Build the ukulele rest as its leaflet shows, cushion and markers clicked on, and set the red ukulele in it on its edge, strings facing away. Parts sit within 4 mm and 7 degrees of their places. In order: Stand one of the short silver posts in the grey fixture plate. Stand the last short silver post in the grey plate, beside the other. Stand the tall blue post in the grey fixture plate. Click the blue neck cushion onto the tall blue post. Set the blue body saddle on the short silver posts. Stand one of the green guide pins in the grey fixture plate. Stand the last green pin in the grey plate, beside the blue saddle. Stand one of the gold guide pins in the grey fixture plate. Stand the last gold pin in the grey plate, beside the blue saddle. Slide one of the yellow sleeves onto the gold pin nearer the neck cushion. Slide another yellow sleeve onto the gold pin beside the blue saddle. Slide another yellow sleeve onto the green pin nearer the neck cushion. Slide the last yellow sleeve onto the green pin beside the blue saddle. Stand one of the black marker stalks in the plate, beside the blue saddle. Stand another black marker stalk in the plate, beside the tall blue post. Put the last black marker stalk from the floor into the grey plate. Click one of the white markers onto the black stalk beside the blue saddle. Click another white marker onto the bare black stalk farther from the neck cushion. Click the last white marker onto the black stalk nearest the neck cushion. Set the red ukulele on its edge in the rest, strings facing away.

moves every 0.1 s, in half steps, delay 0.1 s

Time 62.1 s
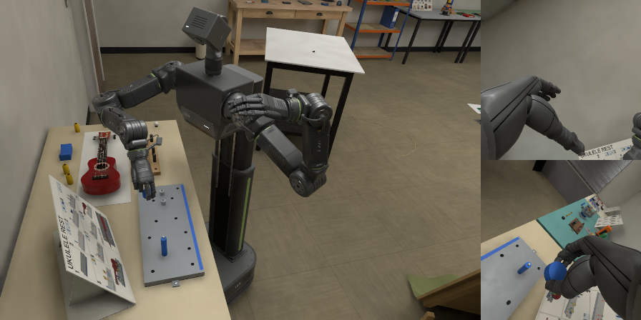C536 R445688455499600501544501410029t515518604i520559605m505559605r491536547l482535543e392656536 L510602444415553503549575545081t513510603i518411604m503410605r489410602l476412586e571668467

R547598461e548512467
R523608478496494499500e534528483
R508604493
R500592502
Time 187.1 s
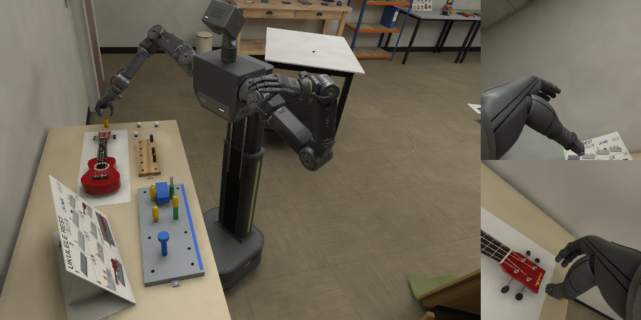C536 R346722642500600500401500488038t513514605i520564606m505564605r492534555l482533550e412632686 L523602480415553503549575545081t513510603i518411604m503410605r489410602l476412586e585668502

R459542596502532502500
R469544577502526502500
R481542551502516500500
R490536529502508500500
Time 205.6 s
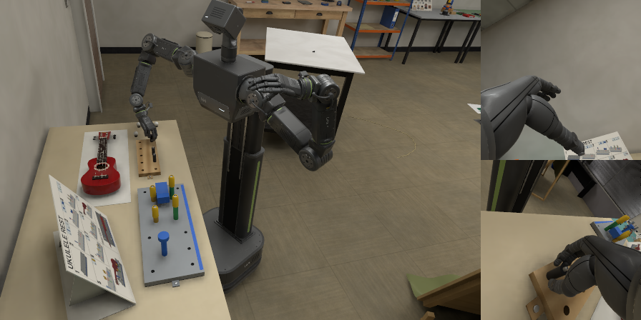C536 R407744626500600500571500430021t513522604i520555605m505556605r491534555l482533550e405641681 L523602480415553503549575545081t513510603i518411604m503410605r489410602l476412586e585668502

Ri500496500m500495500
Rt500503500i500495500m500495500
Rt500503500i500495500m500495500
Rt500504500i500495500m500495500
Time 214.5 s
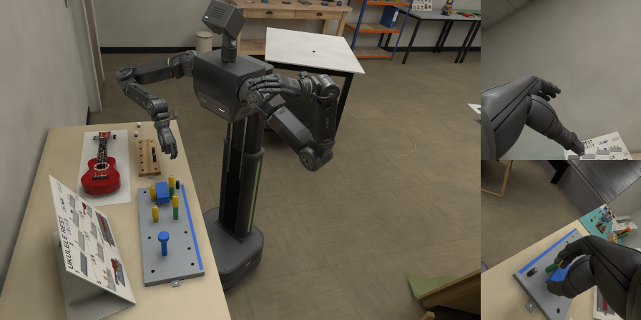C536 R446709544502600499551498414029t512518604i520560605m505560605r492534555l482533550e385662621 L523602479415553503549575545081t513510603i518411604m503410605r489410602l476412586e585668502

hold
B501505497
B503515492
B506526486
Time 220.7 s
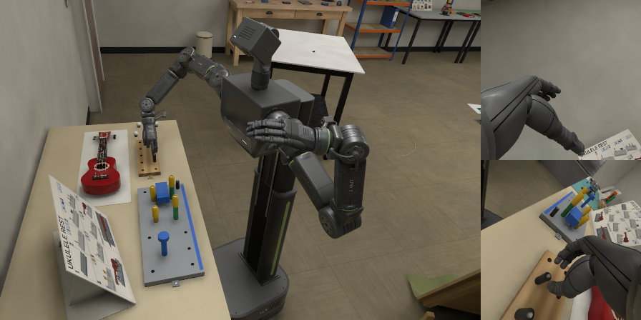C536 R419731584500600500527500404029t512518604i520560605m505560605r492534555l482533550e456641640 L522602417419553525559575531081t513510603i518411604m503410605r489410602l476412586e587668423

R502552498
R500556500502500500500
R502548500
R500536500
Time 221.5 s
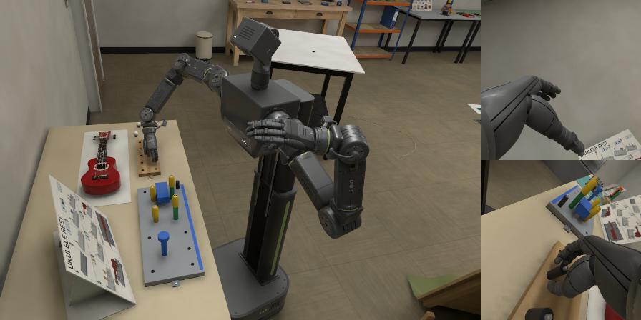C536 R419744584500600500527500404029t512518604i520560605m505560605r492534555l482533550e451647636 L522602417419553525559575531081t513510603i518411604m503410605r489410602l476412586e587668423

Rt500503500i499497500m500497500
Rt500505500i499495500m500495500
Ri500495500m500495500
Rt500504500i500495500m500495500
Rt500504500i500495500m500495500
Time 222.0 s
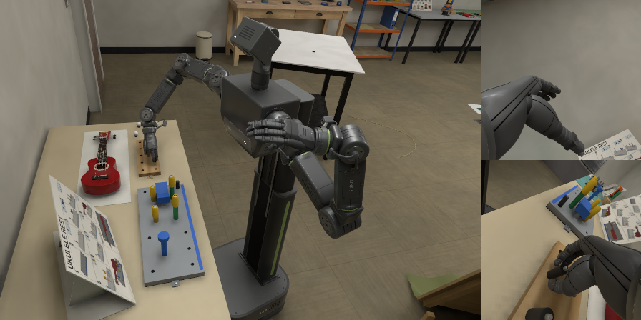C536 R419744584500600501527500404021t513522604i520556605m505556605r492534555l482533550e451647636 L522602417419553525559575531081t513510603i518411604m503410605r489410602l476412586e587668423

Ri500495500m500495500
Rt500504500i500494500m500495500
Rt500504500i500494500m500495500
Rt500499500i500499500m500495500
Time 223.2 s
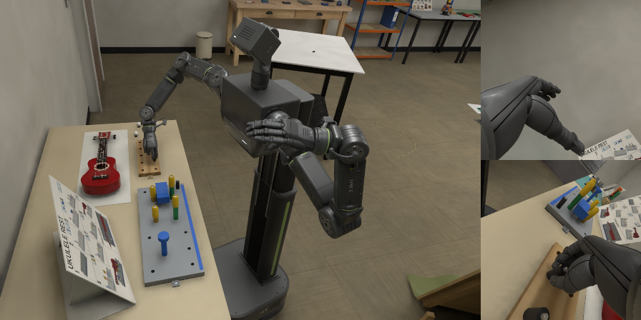C536 R419741584500600501527501404009t512527604i520549605m505549605r492534552l483534547e452645637 L522602417419553525559575531081t513510603i518411604m503410605r489410602l476412586e587668423

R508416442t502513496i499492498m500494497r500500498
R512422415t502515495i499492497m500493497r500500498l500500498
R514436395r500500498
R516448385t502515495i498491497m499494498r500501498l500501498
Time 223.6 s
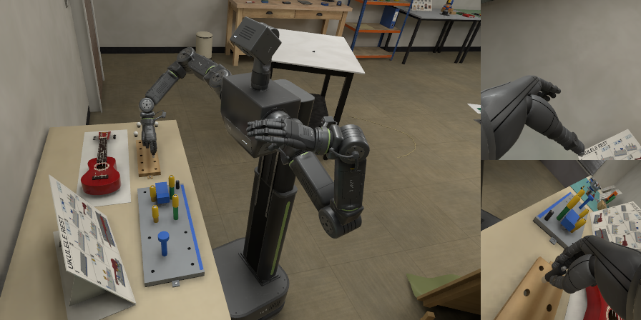C536 R420726575500600501527501404007t512528604i520549606m505547604r492534549l482534545e455641639 L522602417419553525559575531081t513510603i518411604m503410605r489410602l476412586e587668423

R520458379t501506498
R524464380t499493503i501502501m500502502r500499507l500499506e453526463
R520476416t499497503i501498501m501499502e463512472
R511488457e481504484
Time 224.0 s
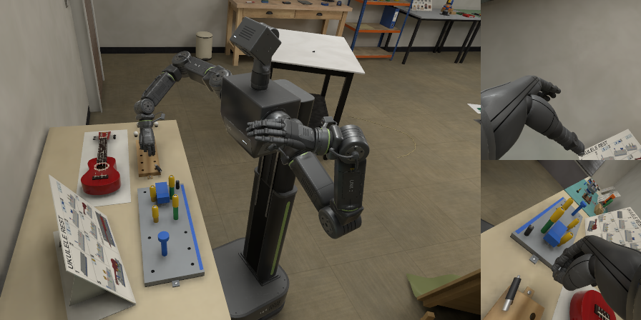C536 R423718554500600501527501404000t513536602i519544604m505543604r492534549l482534544e448645634 L522602417419553525559575531081t513510603i518411604m503410605r489410602l476412586e587668423

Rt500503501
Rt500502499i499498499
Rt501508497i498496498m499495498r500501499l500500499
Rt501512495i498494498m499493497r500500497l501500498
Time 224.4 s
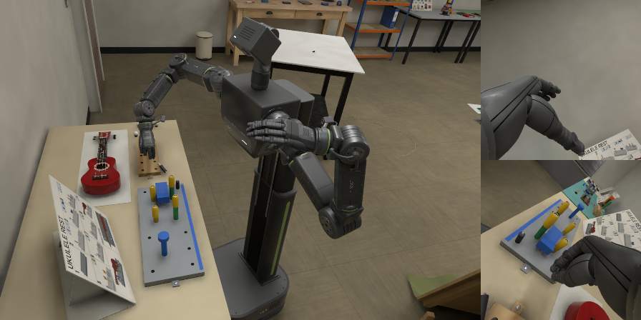C536 R425717548500600501527501404000t512534605i520542605m506543606r492533555l482533550e446646632 L522602417419553525559575531081t513510603i518411604m503410605r489410602l476412586e587668423

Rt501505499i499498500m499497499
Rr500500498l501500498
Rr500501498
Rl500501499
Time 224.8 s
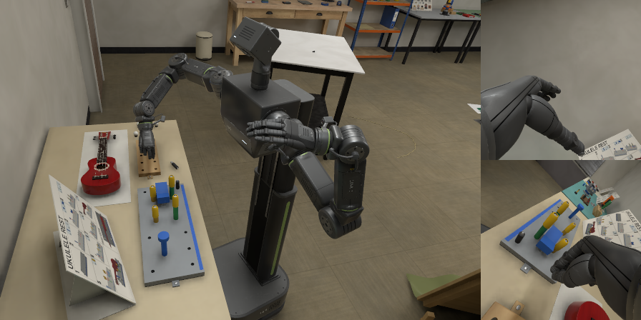C536 R425717548500600501527501404000t513535604i520542605m505541605r492533552l483533548e446646632 L522602417419553525559575531081t513510603i518411604m503410605r489410602l476412586e587668423

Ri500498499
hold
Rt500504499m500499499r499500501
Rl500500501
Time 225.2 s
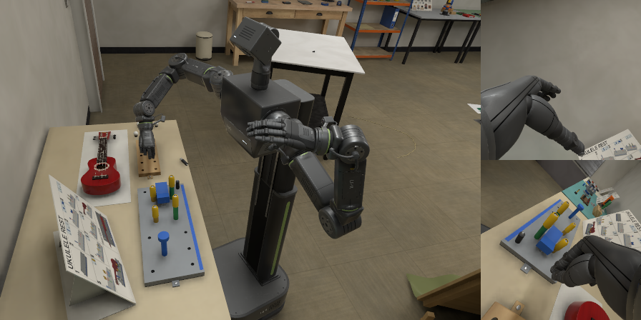C536 R425717549500600500527500404000t512535605i519540605m505541605r492534551l482534547e446646632 L522602417419553525559575531081t513510603i518411604m503410605r489410602l476412586e587668423

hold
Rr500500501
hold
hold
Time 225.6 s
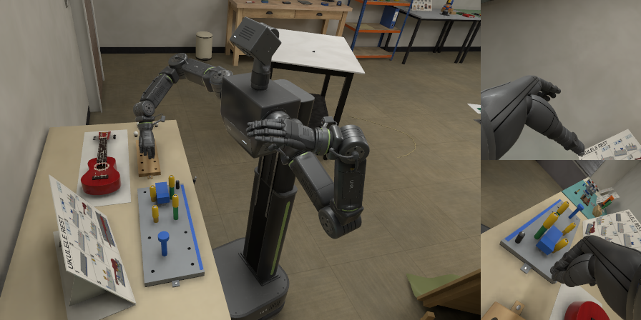C536 R425717549500600501527500404000t512534605i519540605m505542605r491534552l482534547e446646632 L522602417419553525559575531081t513510603i518411604m503410605r489410602l476412586e587668423

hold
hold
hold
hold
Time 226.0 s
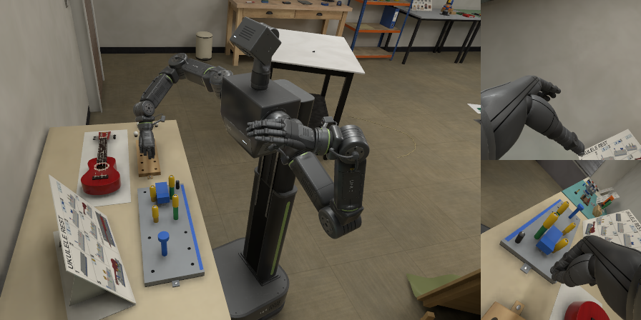C536 R425717548500600501527500404000t512534605i519540605m505542605r492534553l482534548e446646632 L522602417419553525559575531081t513510603i518411604m503410605r489410602l476412586e587668423

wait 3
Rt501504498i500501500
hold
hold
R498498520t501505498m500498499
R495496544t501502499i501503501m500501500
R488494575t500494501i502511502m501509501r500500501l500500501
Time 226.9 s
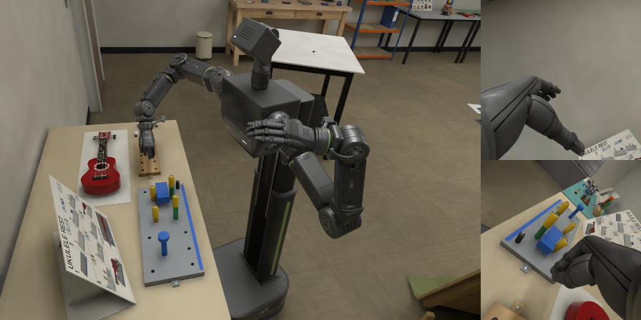C536 R424717549500600501527500404000t512534604i519540605m505542605r492534553l482534548e446646632 L522602417419553525559575531081t513510603i518411604m503410605r489410602l476412586e587668423

R483496599t500486500i502518501m500517500r500500502l500499502
R480500614t500485500i502519500m500517500r500499502l500499502
R480504621t501489500i499511499r500500502l500500501
R478510622i499507499r500500501l500500501
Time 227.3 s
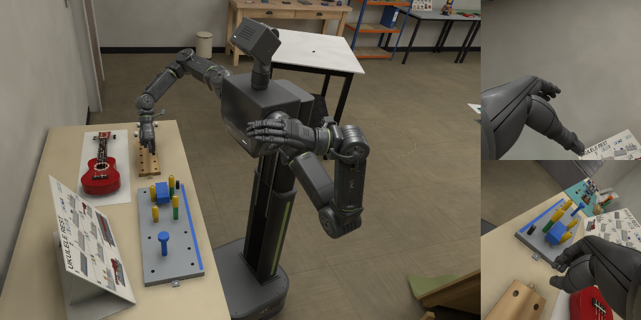C536 R421716564500600500527500404018t512524604i521553606m505555605r492534554l482533549e454641638 L522602417419553525559575531081t513510603i518411604m503410605r489410602l476412586e587668423

R478518622
R479528616
R482538604
R486548583
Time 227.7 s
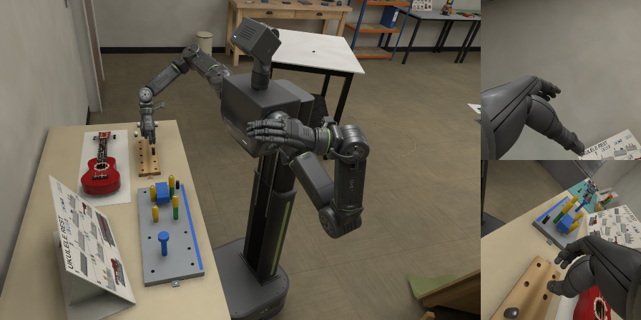C536 R417719586500600500527500404029t513518605i520560606m505560605r492534555l482533550e460638642 L522602417419553525559575531081t513510603i518411604m503410605r489410602l476412586e587668423

R491554560
R495548534
R499538516
R501522504
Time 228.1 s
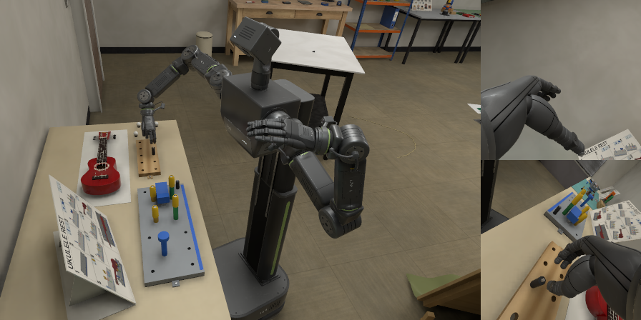C536 R415728598500600500527500404029t513518605i520560606m505560605r492534555l482533550e459639642 L522602417419553525559575531081t513510603i518411604m503410605r489410602l476412586e587668423

R502510502
hold
hold
hold
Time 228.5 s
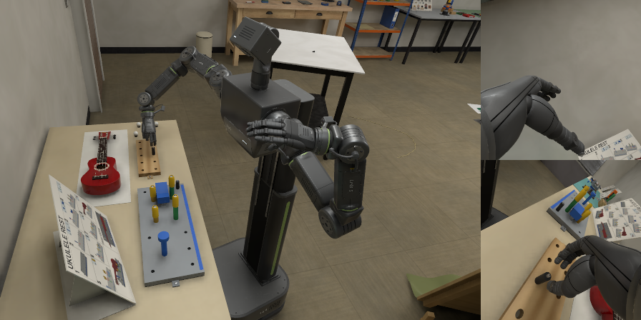C536 R415731598500600500527500404029t513518605i520560606m505560605r492534555l482533550e458640641 L522602417419553525559575531081t513510603i518411604m503410605r489410602l476412586e587668423

R502516498
R502534498498500502500
R502552498
R500556500
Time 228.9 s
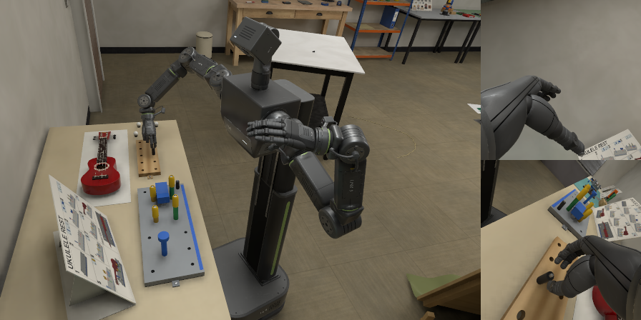C536 R415735598500600500527500404029t513518605i520560606m505560605r492534555l482533550e457641640 L522602417419553525559575531081t513510603i518411604m503410605r489410602l476412586e587668423

R502550500
R502536500
R504520501
R502508500
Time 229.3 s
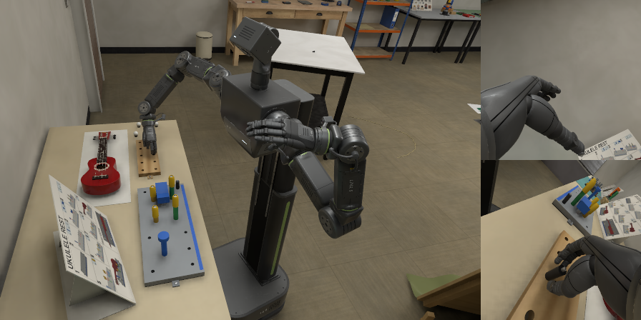C536 R415743598500600499527499404029t513518605i520560606m505560605r492534555l482533550e453645637 L522602417419553525559575531081t513510603i518411604m503410605r489410602l476412586e587668423

hold
hold
Rt500504500i500496500m500497500
Rt500506500i500494500m500495500
Rt500506500
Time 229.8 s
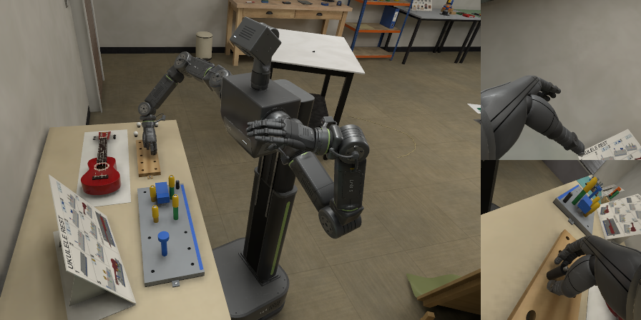C536 R415744598500600499527500404026t513520605i520559606m505559605r492534555l482533550e452646637 L522602417419553525559575531081t513510603i518411604m503410605r489410602l476412586e587668423

Rt500505500i500494500m500495500
Rt500504500i500494500m500495500
Rt500505500i500494500m500495500
Rt500505500i500494500m500495500
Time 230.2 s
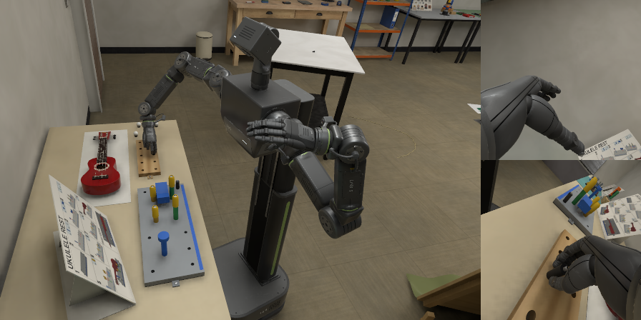C536 R415744598500600499527500404013t513526605i520551606m505553605r492534555l482533550e452646637 L522602417419553525559575531081t513510603i518411604m503410605r489410602l476412586e587668423

Rt499500500i500498500m500495500
Rt500500499m500497500
Rt500508497i499495498m500498498
Rt501515496i499493498m500497498r500500498l501500498
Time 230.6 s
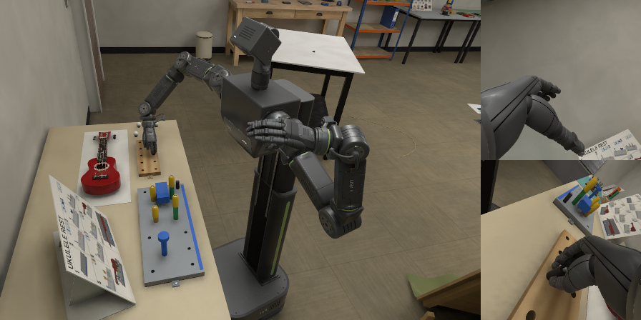C536 R415744598500600499527500404011t512525605i520549606m505549606r492534555l482533550e452646637 L522602417419553525559575531081t513510603i518411604m503410605r489410602l476412586e587668423

hold
R502496500t502512497m500495498r500500497
R502476500i498493497l501500498
R502454498m500494497r500500498
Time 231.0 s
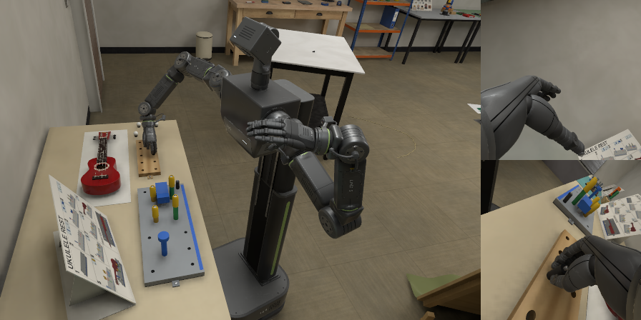C536 R415743598500600500527500404008t512528605i521549606m505550605r492534553l482533548e452646637 L522602417419553525559575531081t513510603i518411604m503410605r489410602l476412586e587668423

R505428487500502500500t502512496r500500498l500500498
R508410471r500500498l500500498
R513408441500504498500t502514495i498492497m499494497r500500498
R518416416500506498500t503515495i498491497m499493497r500500498l500500498
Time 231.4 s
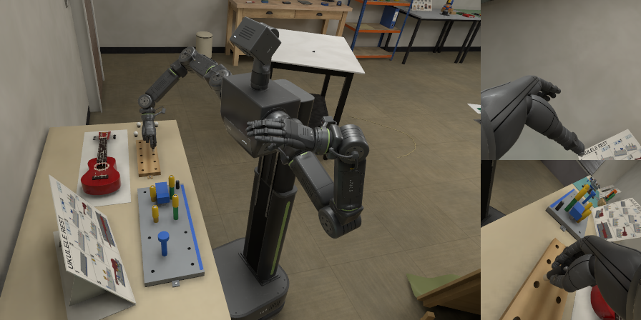C536 R416731595499600500526500404008t512528605i521549606m506550605r492534551l482533546e457641641 L522602417419553525559575531081t513510603i518411604m503410605r489410602l476412586e587668423

R521430394498508500500t503516495r500500498
R523440384498508500500r500501498l500501498
R524450378498508500500
R524458376498508500500
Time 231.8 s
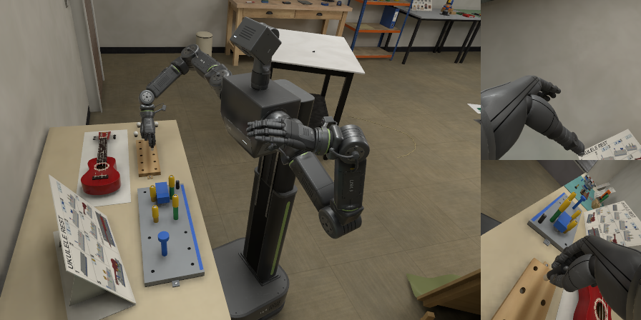C536 R419719576500600500522500402008t513529605i521549606m505550605r492534548l482533544e459638642 L522602417419553525559575531081t513510603i518411604m503410605r489410602l476412586e587668423

R527464375498508500500
R527468373498508500500r500501499l500501499
R527472373498510500500
R528474371498510500500e434532445
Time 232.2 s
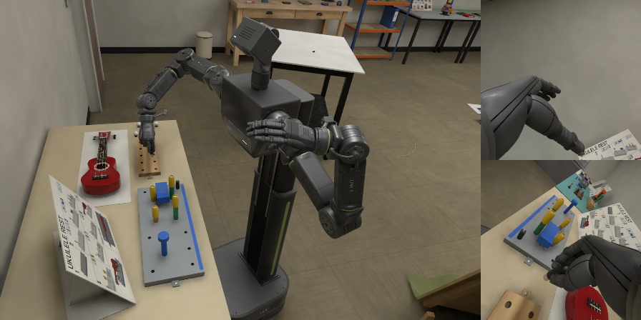C536 R424712554500600500518500402008t513529605i521549606m505550605r492535547l482534543e452642637 L522602417419553525559575531081t513510603i518411604m503410605r489410602l476412586e587668423

R528476371498510500500e429528432
R526478370498508500500
R527482373498508500500
R527484373498510500500
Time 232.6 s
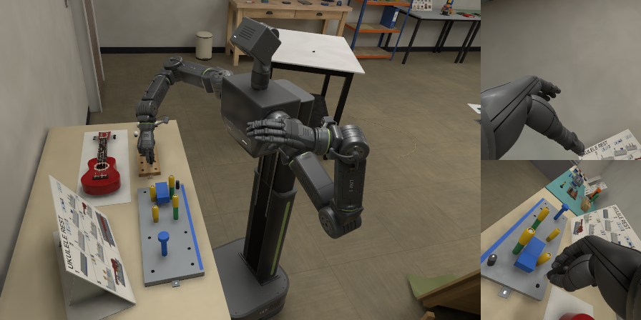C536 R428709531500600500512500401008t513529605i521549606m505550605r492535547l482535542e440647626 L522602417419553525559575531081t513510603i518411604m503410605r489410602l476412586e587668423

R528486371500510502500
R526488370500510502500
R526490370498510502500
R526494370498510500500
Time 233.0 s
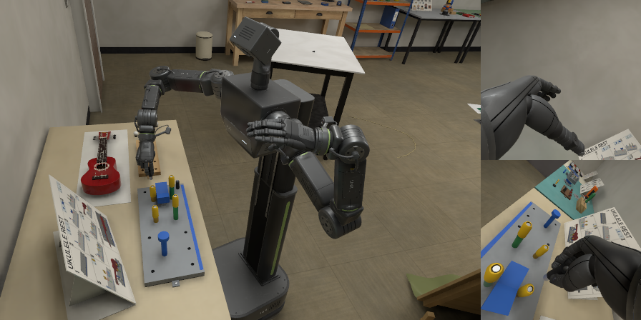C536 R433706508500600500507500400008t513529605i521549606m505550605r492535547l482535542e429653607 L522602417419553525559575531081t513510603i518411604m503410605r489410602l476412586e587668423

R528496371498510500500e469518369
R528496371498508500500
R528498371498508502500
R525502372500510502500
